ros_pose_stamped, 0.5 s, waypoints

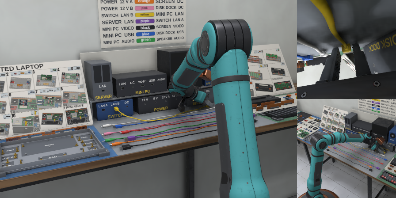R 756 -383 16, 14 -82 -55, 99 17 0, 23. Camera -426 499 415, 88 -42 -24, -44 -90 -4
pose: {position: {x: 0.7561, y: -0.3827, z: 0.0163}, orientation: {x: 0.567, y: 0.674, z: -0.305, w: 0.361}}
gripper: {position: 0.0228}

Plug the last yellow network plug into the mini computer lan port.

pose: {position: {x: 0.7560, y: -0.3826, z: 0.0158}, orientation: {x: 0.568, y: 0.674, z: -0.305, w: 0.361}}
gripper: {position: 0.0000}
